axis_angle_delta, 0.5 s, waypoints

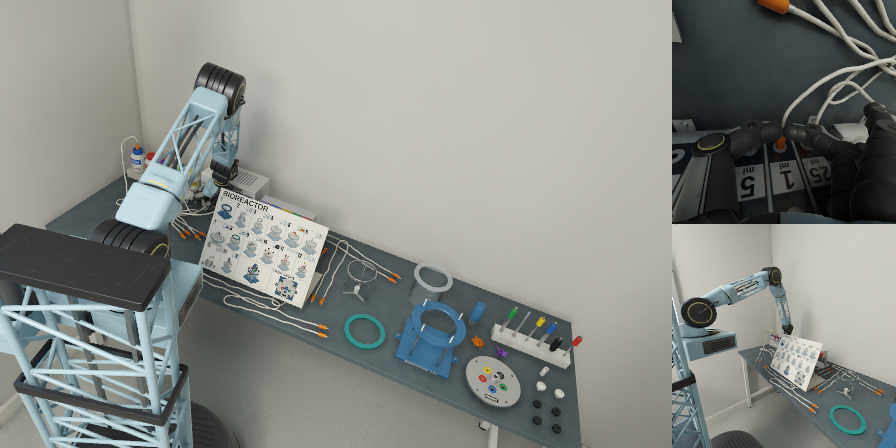R 801 80 842, 20 19 -96, 13 97 22, 0, tips 0 -14 159, 30 109 169, 0 8 160, -30 113 167. Base. Camera -588 -432 2015, 78 1 -62, 15 -97 17

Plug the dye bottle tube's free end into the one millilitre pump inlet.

position: 1.4 -0.6 0.9; rotation: -0.18 -0.98 -0.08 0.9; gripper: 0.0; thumb: 0.0 1.3 -0.8; index: 0.0 0.0 0.0; middle: 0.0 -1.8 -1.1; ring: 0.0 0.3 -0.2
base: 0.0 0.0 0.0
